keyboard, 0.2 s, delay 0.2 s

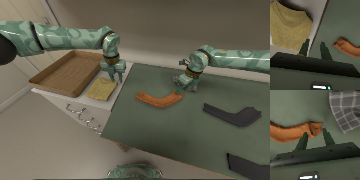R 272 406 338, -1 100 -1, 86 1 50, 47. L -101 353 366, 1 100 -1, 99 -1 -16, 35. Base. Head 0 50. Camera 1253, 0 77 64, 100 0 0

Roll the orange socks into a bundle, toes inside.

R> f10
